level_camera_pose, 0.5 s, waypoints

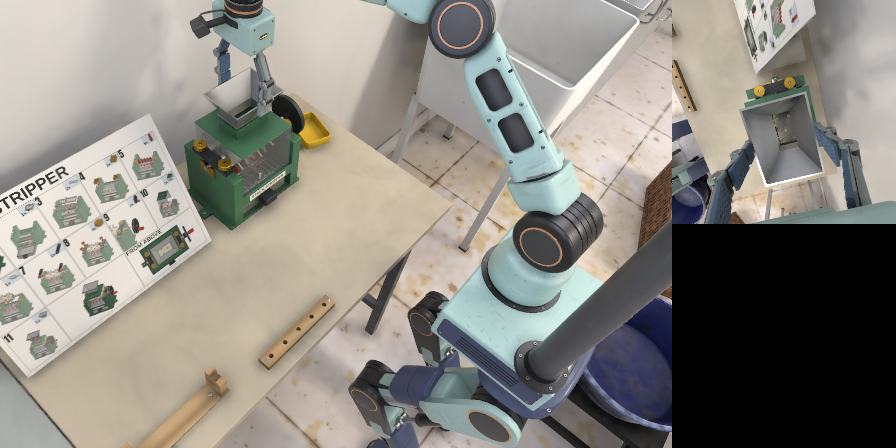R -87 707 828, 0 100 0, -76 0 65, 94. Base. Camera 1749, 11 80 60, 99 -13 0
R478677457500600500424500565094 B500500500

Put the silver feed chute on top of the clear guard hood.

R478680457500600500424500565084
